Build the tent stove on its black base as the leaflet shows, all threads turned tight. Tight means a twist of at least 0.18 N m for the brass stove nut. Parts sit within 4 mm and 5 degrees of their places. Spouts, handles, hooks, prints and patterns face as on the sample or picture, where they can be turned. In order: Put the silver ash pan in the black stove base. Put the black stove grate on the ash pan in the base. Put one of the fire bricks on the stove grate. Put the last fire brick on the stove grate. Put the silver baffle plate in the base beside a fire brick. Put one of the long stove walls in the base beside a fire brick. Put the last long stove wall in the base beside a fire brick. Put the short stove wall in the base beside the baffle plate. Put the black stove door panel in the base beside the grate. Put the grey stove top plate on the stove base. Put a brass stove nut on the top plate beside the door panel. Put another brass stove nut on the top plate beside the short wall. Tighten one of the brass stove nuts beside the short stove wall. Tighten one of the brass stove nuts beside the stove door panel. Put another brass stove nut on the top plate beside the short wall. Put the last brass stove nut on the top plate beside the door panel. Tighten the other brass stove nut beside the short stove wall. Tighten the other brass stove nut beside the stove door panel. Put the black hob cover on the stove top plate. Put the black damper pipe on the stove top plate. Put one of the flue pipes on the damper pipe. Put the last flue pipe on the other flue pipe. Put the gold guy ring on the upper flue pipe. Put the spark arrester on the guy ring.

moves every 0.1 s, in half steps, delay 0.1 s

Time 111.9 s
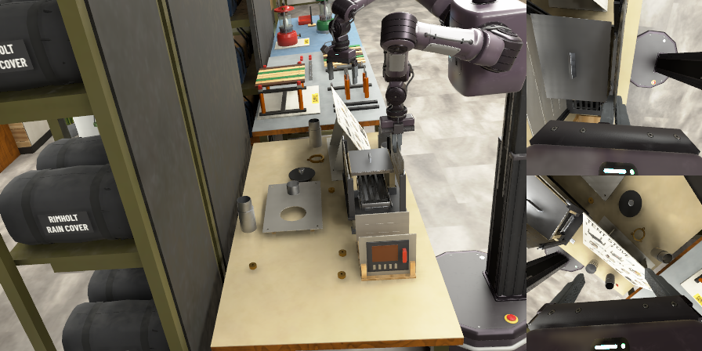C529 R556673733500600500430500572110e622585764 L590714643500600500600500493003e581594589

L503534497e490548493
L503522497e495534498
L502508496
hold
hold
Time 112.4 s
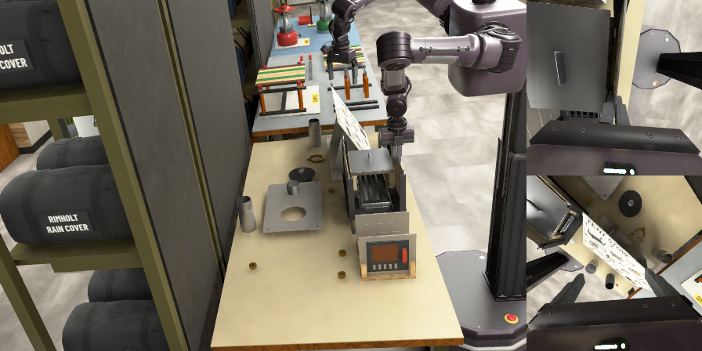C529 R556673733500600500430500572110e622586764 L590723643500600500600500493003e578605588

hold
L503500497500500500521
hold
hold
hold
L501498498
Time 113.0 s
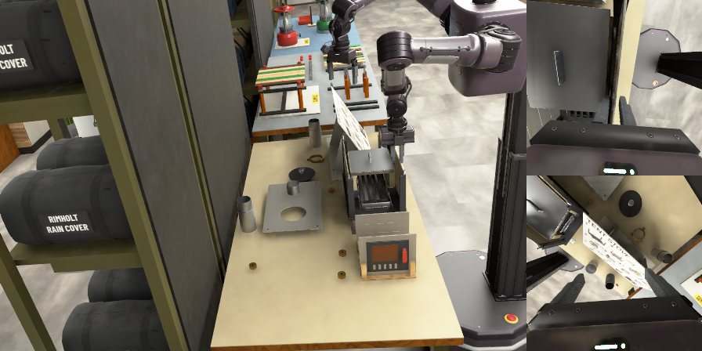C529 R556673733500600500430500572110e622586764 L590723643500600500600500493017e578605588

hold
hold
hold
L503478499
L503456499500500500506
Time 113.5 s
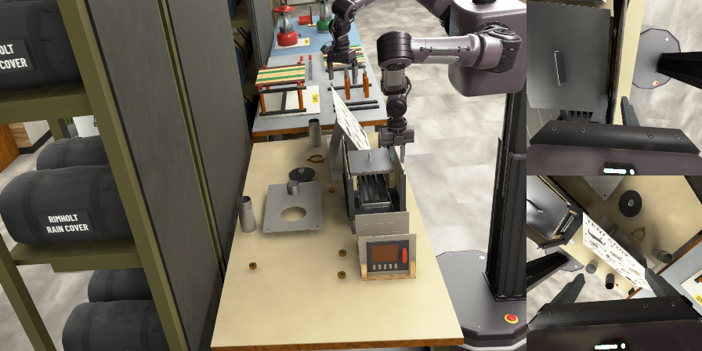C529 R556673733500600500430500572110e622586764 L590722643500600500600500493024e578605588

L502442496500496500500
L498438486500486500500
L484450458500466500500
L470470430500446500500e524482421
L462486409500432500500e532494409
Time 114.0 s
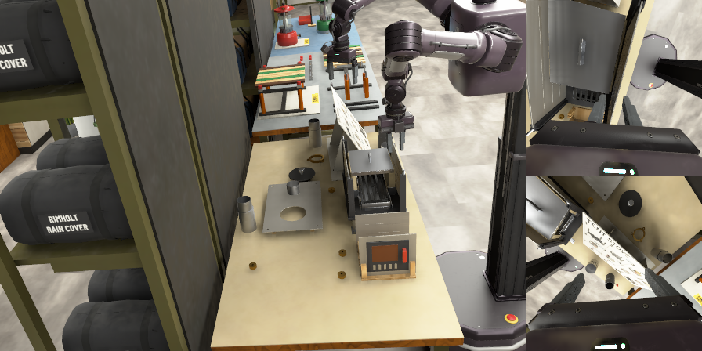C529 R556673734500600500430500572110e622586764 L587708637500600500599500513030e582597579

L455496399500426500500e538510399
L456502397500426500500e545540389
L457502395500426500500e553554395
L455502395498424499500
L454502397498424499500
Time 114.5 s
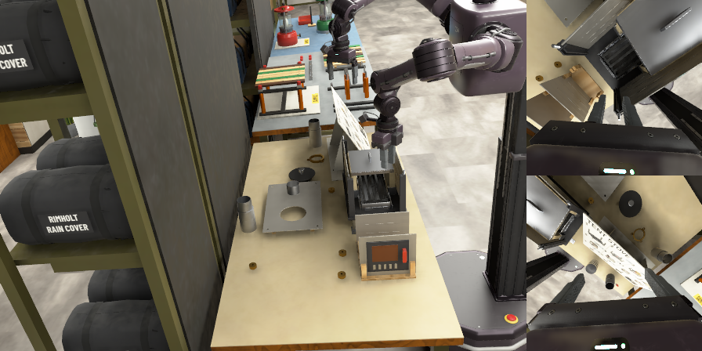C529 R556673733500600500430500572110e622585764 L574708609500600500566499575030e594603549

L458506403499428502500
L461512411499434502500
L471520432500446500500
L484526458498462499500e506526492
L493518482497480501500
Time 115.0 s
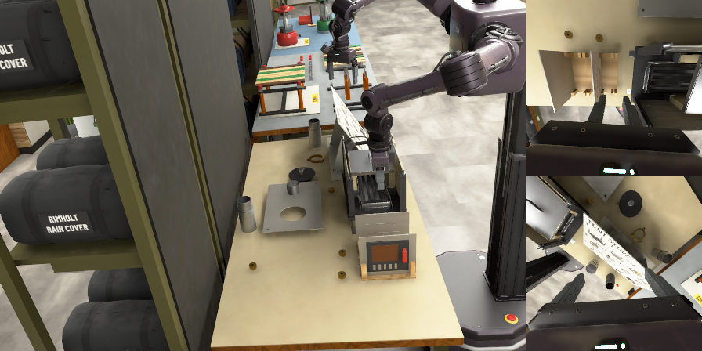C529 R556673733500600500430500572110e622585764 L564711586500600501511499599030e607608536

L499506497499494502500
hold
hold
hold
hold
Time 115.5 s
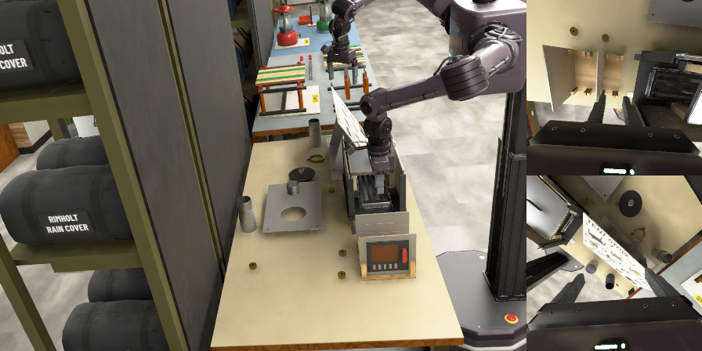C529 R556673733500600500430500572110e622585764 L563713585500600500505500600030e608611535

L500516485
L499536467e508522492
L501552454e511534490
L500560452
L500564465
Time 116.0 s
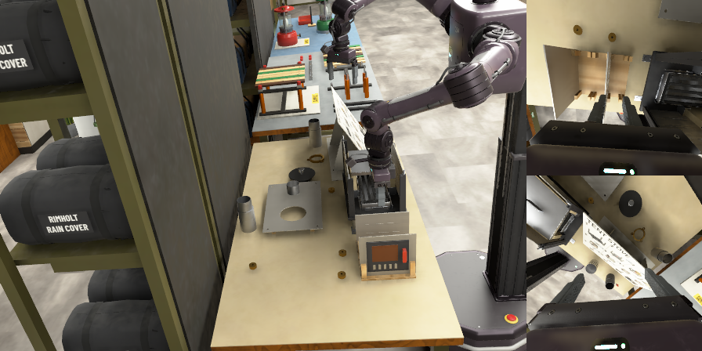C529 R556673733500600500430500572110e622586764 L563722577500600500505500600030e610615533

L501560483
L502550495
L502538501
L502520501
hold
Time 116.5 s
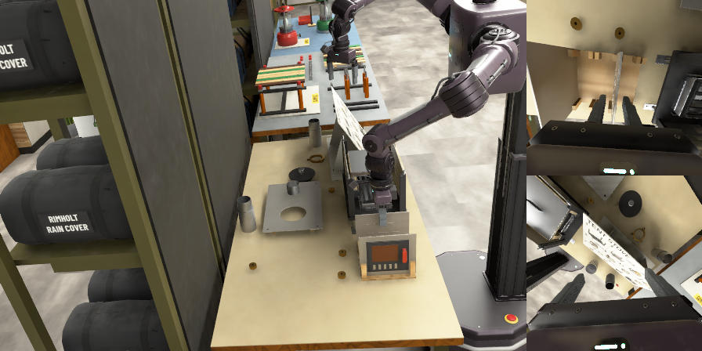C529 R556673733500600500430500572110e622585764 L562737573500600500505500600030e608621535

hold
L504498502500500500470
hold
L502498501
hold
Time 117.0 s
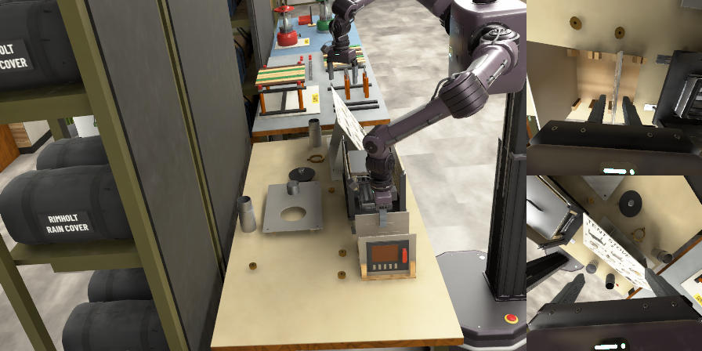C529 R556673733500600500430500572110e622585764 L562737573500600500505500600023e608622535

hold
hold
hold
hold
L503474499
L503448499
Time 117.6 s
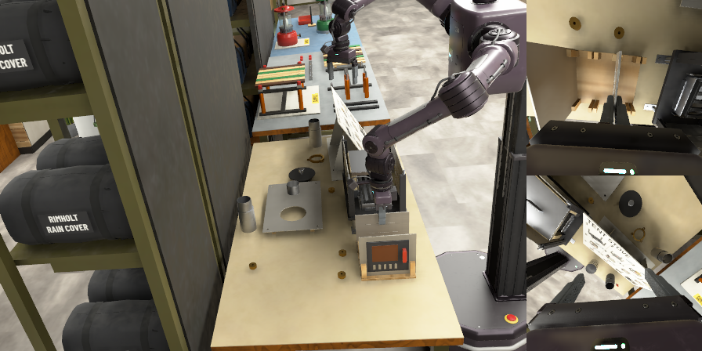C529 R556673733500600500430500572110e622585764 L563736573500600500506500600003e608622535

L500432500
L500422500499502502500
L501412503499520502500
L505408509500542500500
L508398521500562500500
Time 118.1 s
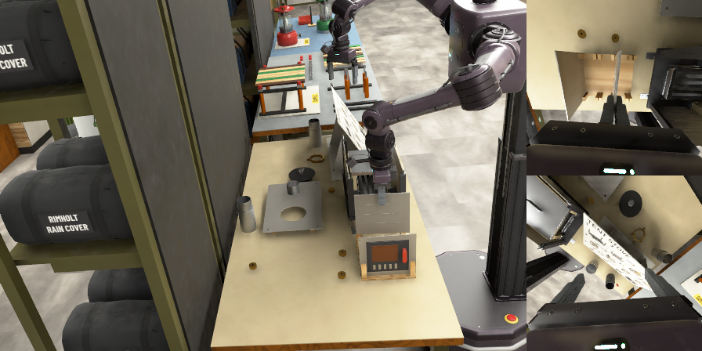C529 R556673733500600500430500572110e622585764 L562719573500600500513500599003e614616531

L514388537500576500500e501462503
L524392559500580500500e487448514
L532406580500582500500e473440527
L539428594500582500500e463434538
L543448606500580500500e452428553
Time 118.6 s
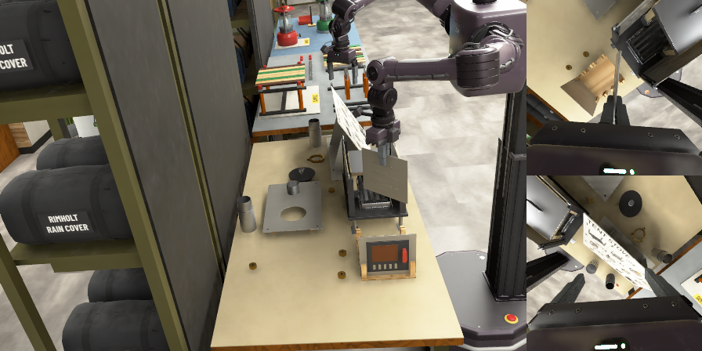C529 R556673733500600500430500572110e622586764 L568689588500600500579500562003e614604532

L542462613500580500500e444436567
L540470616500580500500e440450576
L534474620502580501500e439458589
L525474622503582499500e440460600
L515474625501582498500e445464609
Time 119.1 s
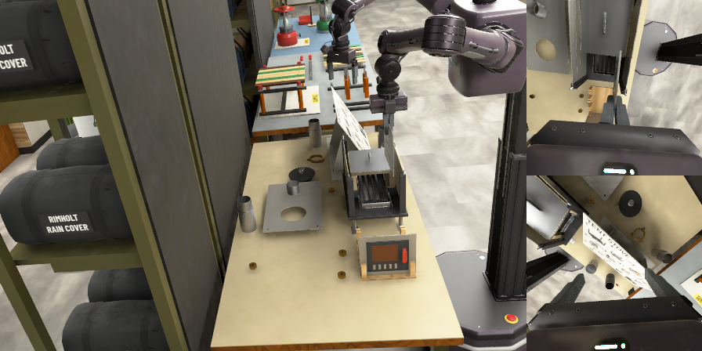C529 R556673733500600500430500572110e622586764 L577681617499600499600501497003e599588550

L506474625502580501500e456470614
L494472622502578501500e469472615
L486472621502580501500e479476617
L480476618502580501500e489480618
L475480616502578501500e500484618
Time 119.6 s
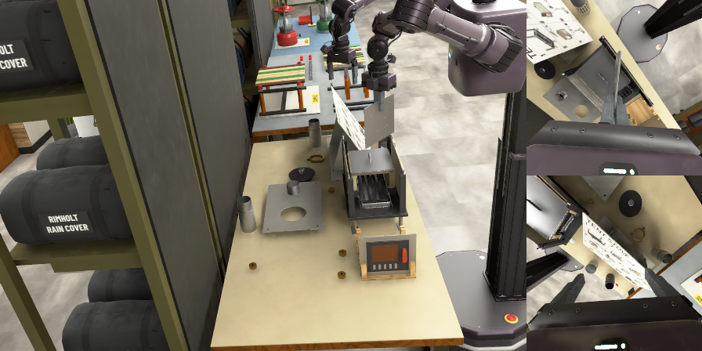C529 R556673734500600500430500572110e622586764 L576674655500600499562499421003e589579582

L472492612502578501500e503498617
L476508603502574501500e504512609
L484528572502560501500e503520582
L490538537502544501500e500522550
L498526510502524501500e498514523
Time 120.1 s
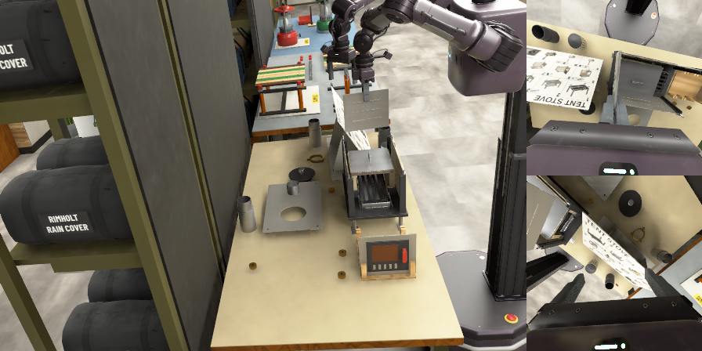C529 R556673734500600500430500572110e622585764 L570677682501600499500499400003e589579611

hold
hold
hold
hold
hold
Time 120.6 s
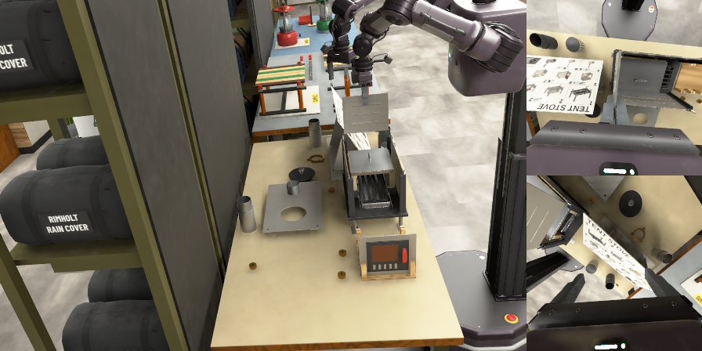C529 R556673733500600500430500572110e622585764 L570679682500600500494500400003e589581614

L499500497
L500506496
L500518496
L502528496
L503528497
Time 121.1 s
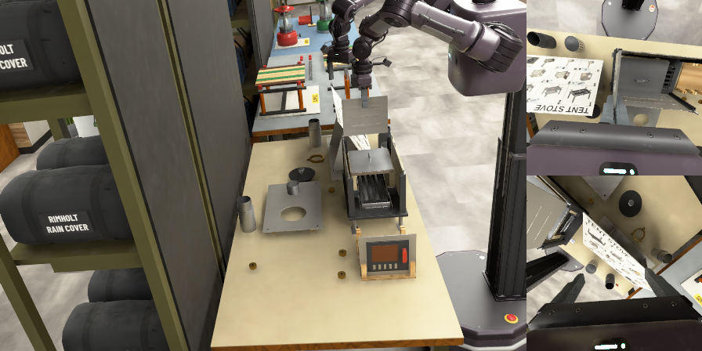C529 R556673733500600500430500572110e622585764 L569683682500600500494500400003e588582614

L503522497
L503510497
hold
L499498497
hold
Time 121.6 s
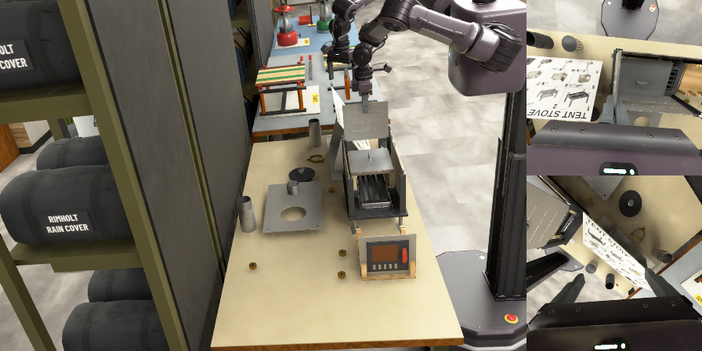C529 R556673734500600500430500572110e622585764 L570687682501600500494500400003e587585615

L501500498
L501516498
L501534498
L501550498
L501560498
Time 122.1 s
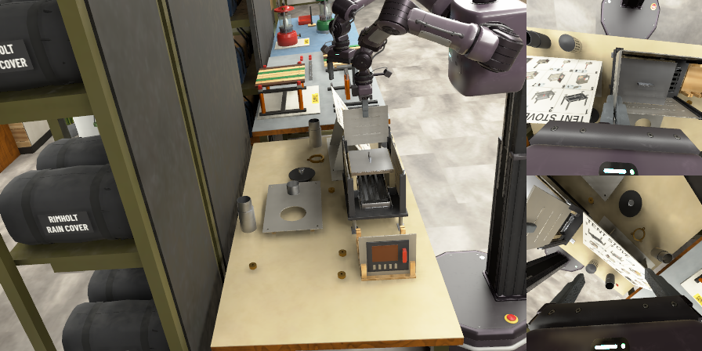C529 R556673733500600500430500572110e622585764 L569693682501600500494500400003e586588616

L502564496
L502562496
L501562498e486562507
L501562498e484576502
L501556498
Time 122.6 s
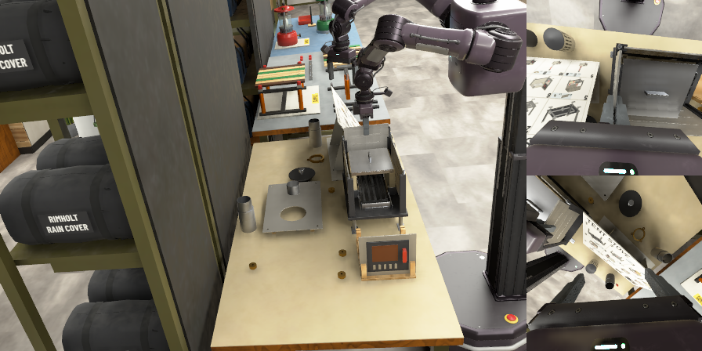C529 R556673733500600500430500572110e622586764 L570712682500600500493500400003e583601619

L501548498e497548507
L501534498e499542506
L501522498e499532502
L501510498
hold
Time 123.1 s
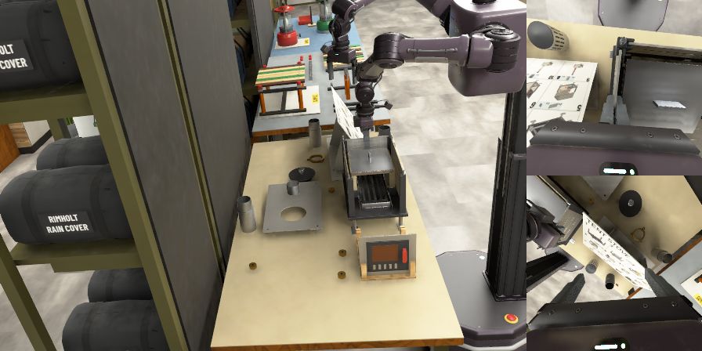C529 R556673733500600500430500572110e622586764 L569723682500600500493500400003e581614619

hold
hold
L501500498500498500521
hold
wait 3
L503500497500500500500
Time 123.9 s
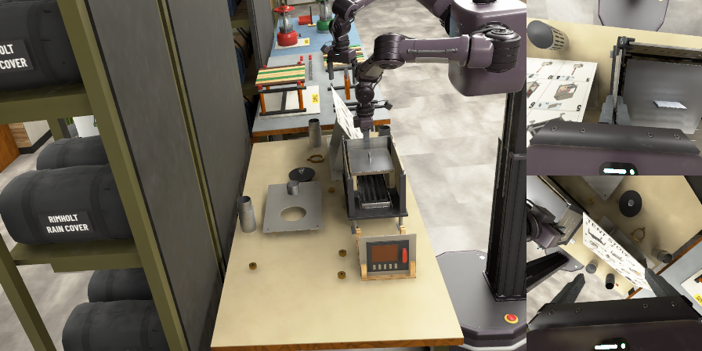C529 R556673733500600500430500572110e622586764 L569723682500600500494500400012e581614620

hold
hold
L503496497
hold
hold
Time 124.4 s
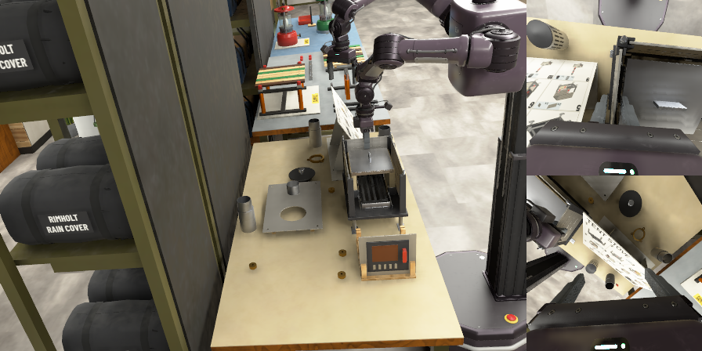C529 R556673733500600500430500572110e622586764 L569723682500600500494500400024e581614619

hold
hold
hold
L504498495
hold
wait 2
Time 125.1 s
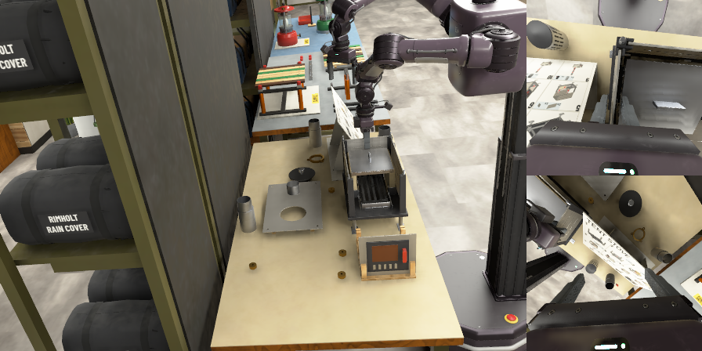C529 R556673733500600500430500572110e622586764 L569723682500600500494500400024e581614619

L501476498
L502450496500500500506
L502432490
L503424479
L499432443
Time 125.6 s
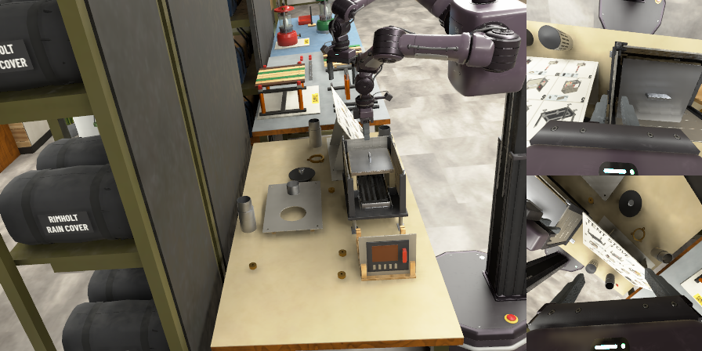C529 R556673734500600500430500572110e622586764 L569712681500600500494500400028e581609616

L496450406
L494468386e496464400
L496482380
L497492378
L496498380
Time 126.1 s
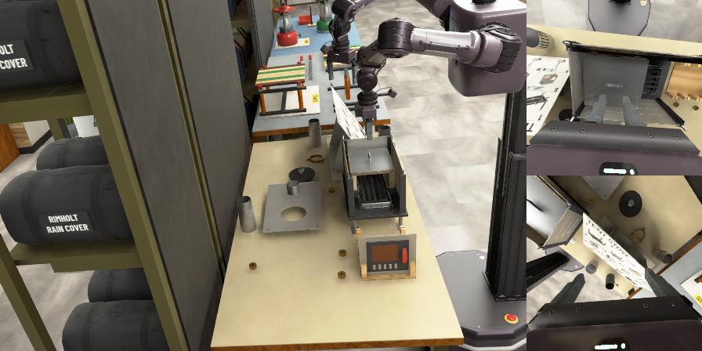C529 R556673733500600500430500572110e622586764 L568701653500600500494500400030e580598591

L496500380500498500500
L494502379e534490403
L494502379e540490409
L496500380e546500411
L496500380e553522405
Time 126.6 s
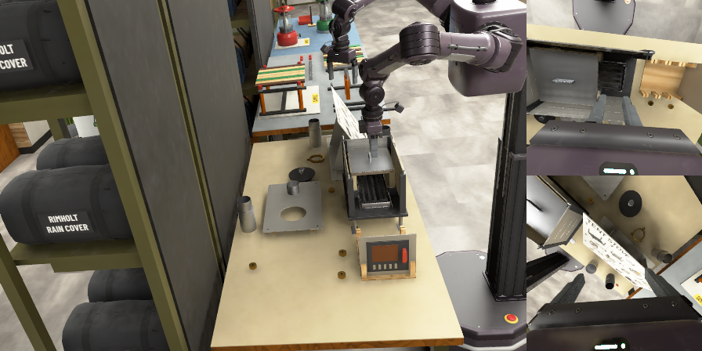C529 R556673733500600500430500572110e622586764 L566702620500600500495500400030e588595562

L494500379e560540404
L495502378e566538415
L495502378
L494500379
L495500382
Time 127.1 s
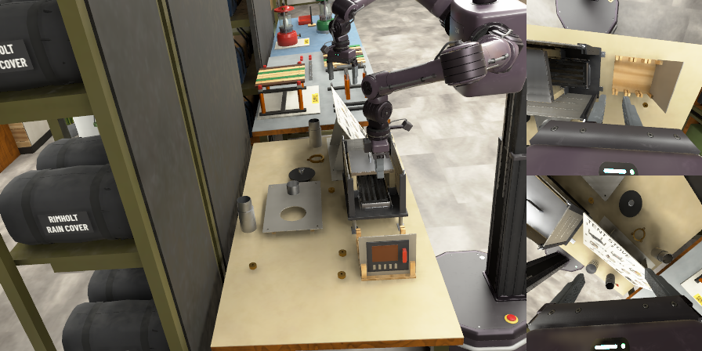C529 R556673733500600500430500572110e622586764 L564702586500600501495501400030e607603537

L495502382
L495504382
L495506382
L495512384
L497524389
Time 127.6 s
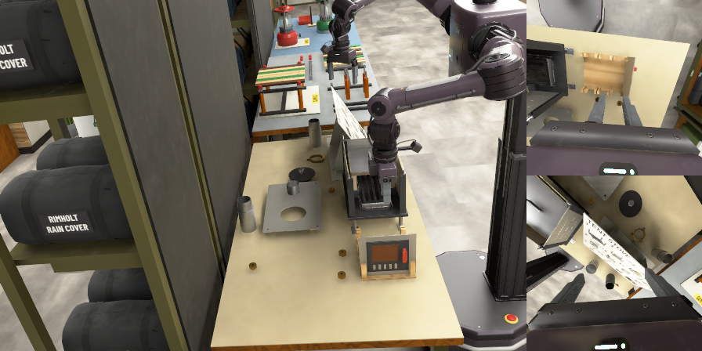C529 R556673733500600500430500572110e622586764 L562704553500600501495501400030e625610525

L498534401497498501500e512524492
L498540431e498520499
L499542462e485512504
L499524488
L502506501
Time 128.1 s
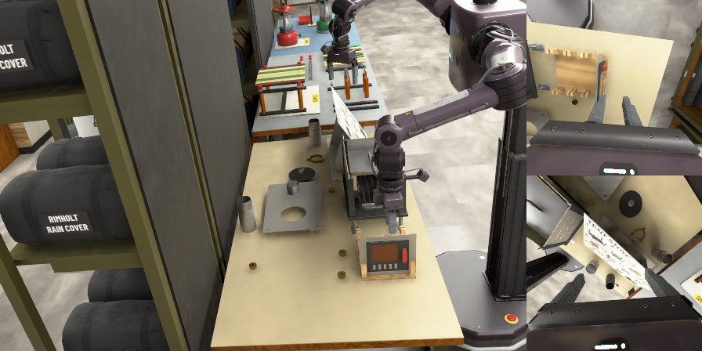C529 R556673733500600500430500572110e622586764 L561714533500600500496500400030e629615524

hold
L504498502500500500500
hold
L501500503
L502510514
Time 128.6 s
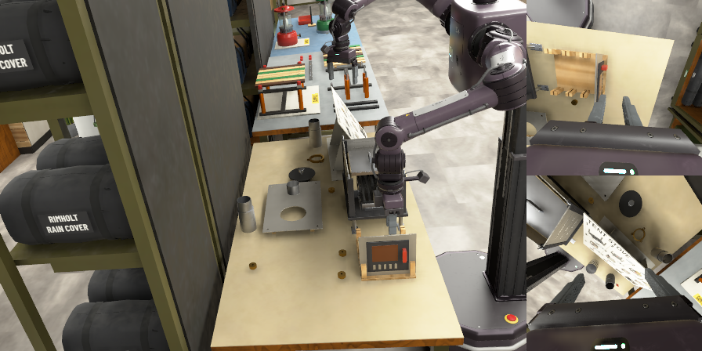C529 R556673733500600500430500572110e622586764 L561714533500600500496500400030e629615524

L503522528
L503534538
L502544545
L502548540
L502550529
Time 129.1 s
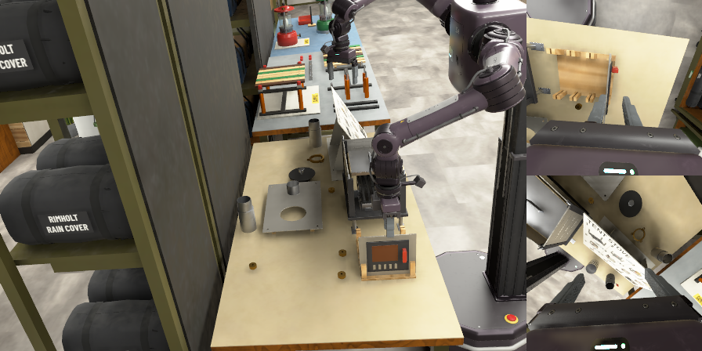C529 R556673733500600500430500572110e622586764 L561724542500600500496500400030e624616525

L503550517
L504546506
L502538501
L502528501
L501514503
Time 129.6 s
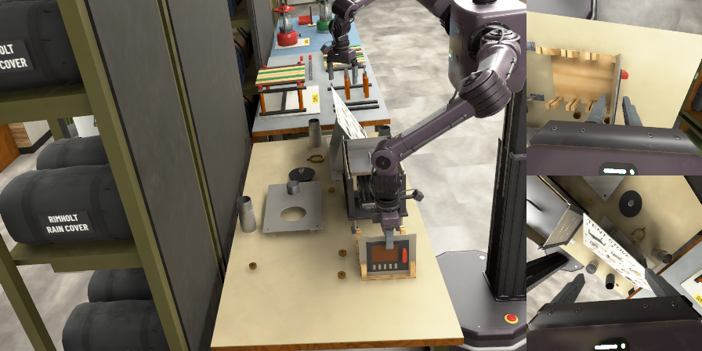C529 R556673733500600500430500572110e622586764 L561737545500600500496500400030e618620528

L502502501
hold
L502496501500500500470
hold
hold
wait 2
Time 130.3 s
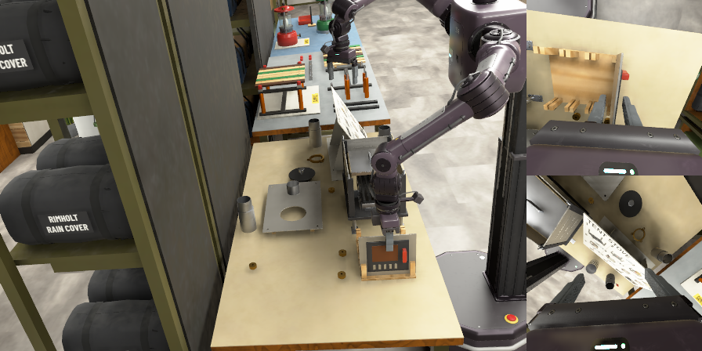C529 R556673733500600500430500572110e622586764 L561738545500600500496500400030e617620529

hold
hold
hold
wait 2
L503476503
L503452503
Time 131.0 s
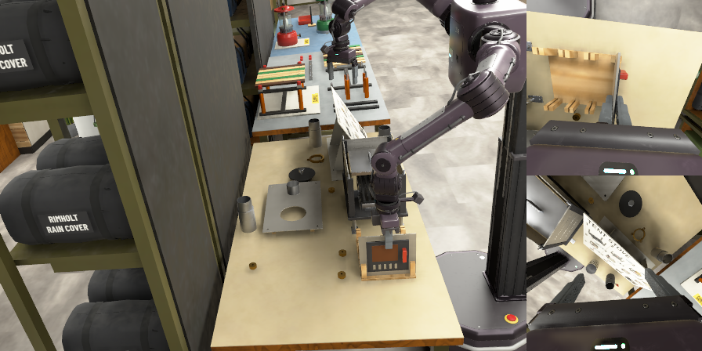C529 R556673733500600500430500572110e622586764 L561738544500600500495500400007e617620529

L501432503
L501422503
L503412512
L503404528
L505406553500500500500
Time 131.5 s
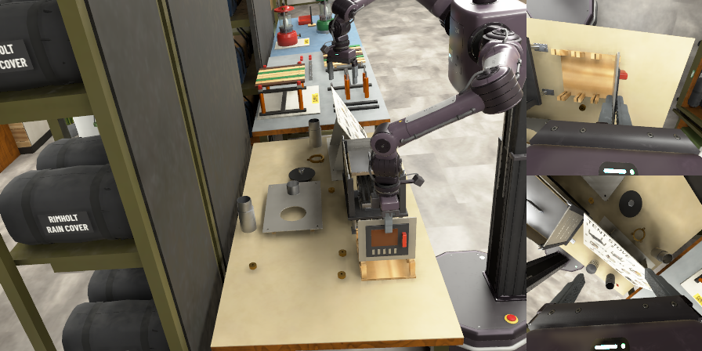C529 R556673733500600500430500572110e622586764 L561721545500600500495500400007e624616525

L505410577
L507420593
L509432603
L509436607e451464526
L508436606502502501500e448444534
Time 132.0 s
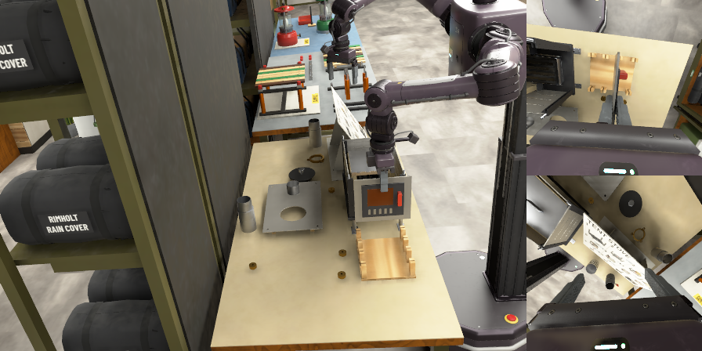C529 R556673733500600500430500572110e622586764 L563699566500600500495500400007e622612527

L508436604e446432544
L511438603e446428553
L511444599e450432559
L508452591e453450558
L507474573500502500500e457476549
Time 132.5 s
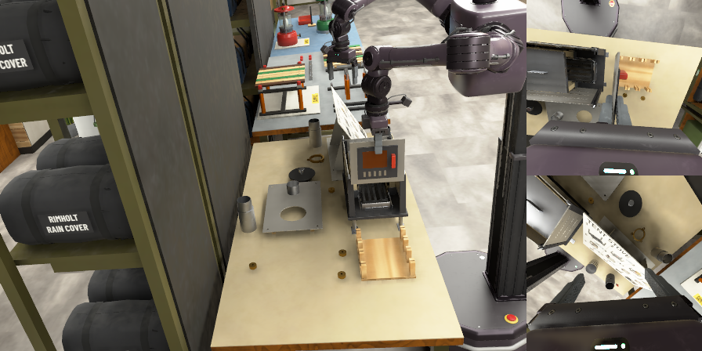C529 R556673733500600500430500572110e622586764 L564684592500600500495500400007e609595538

L506498551e466490537
L505504524
L502498505
hold
hold
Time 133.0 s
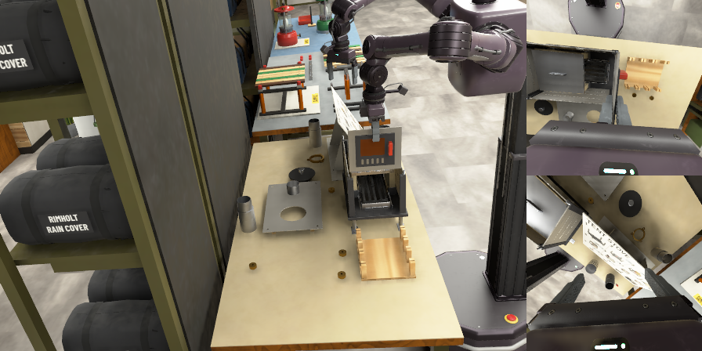C529 R556673733500600500430500572110e622586764 L565680607500600500494500400007e602591546

L503500499
L501506498
L501518498
L503528499
L505528498
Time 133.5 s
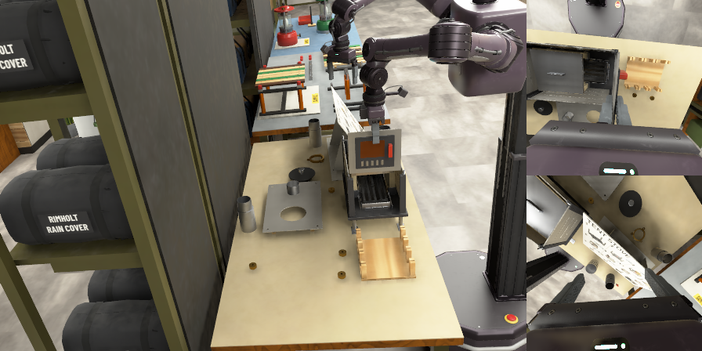C529 R556673733500600500430500572110e622586764 L565683607500600500494500400007e601592546

L503520497
L503510499
L500502500
hold
hold
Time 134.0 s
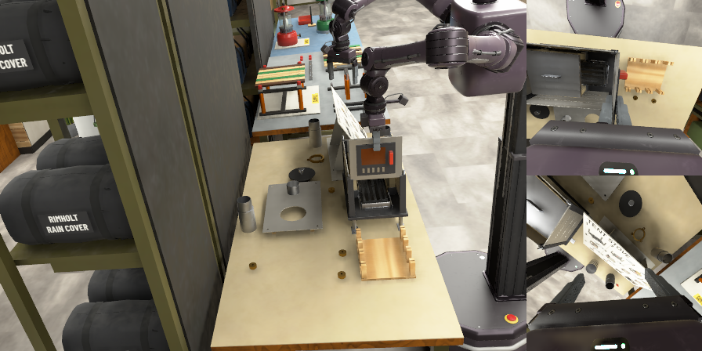C529 R556673733500600500430500572110e622586764 L566688606501600500494500400007e600595546

L500516500
L500536500
L503552499
L503558499e482524512
L503562499e480524515
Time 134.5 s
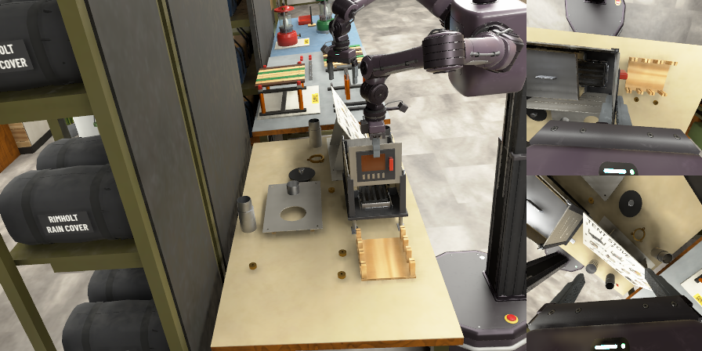C529 R556673733500600500430500572110e622586764 L565694607500600500494500400007e598598547

L503562499e480528515
L503562499e482538512
L503560499e485548509
L503554499
L503546499
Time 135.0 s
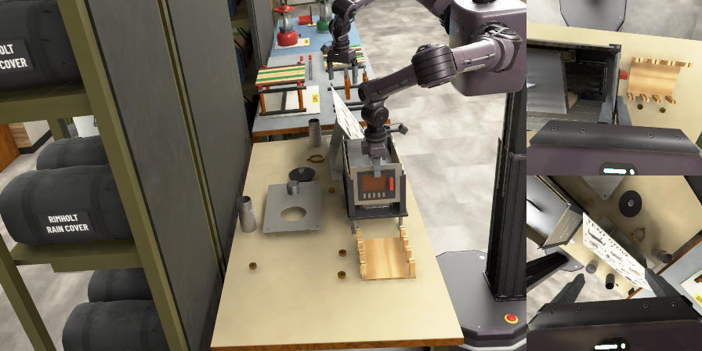C529 R556673733500600500430500572110e622586764 L565715606500600500494500400007e594608549

L503534499
L503522499e493522506
Re493498497 L503510499e497518501
hold
hold
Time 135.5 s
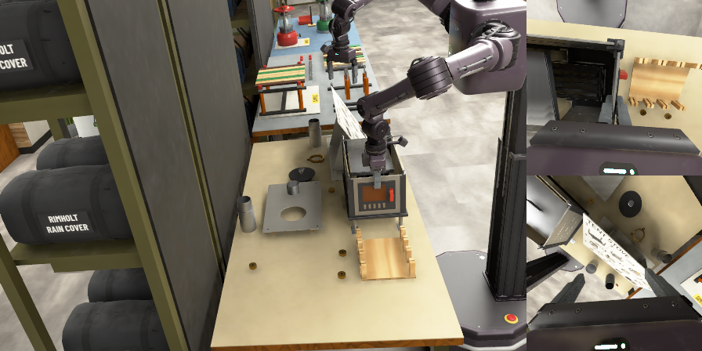C529 R556673733500600500430500572110e622585764 L565724607500600500494500400007e592614550

hold
L503502497500500500517
hold
L503500499
hold
hold
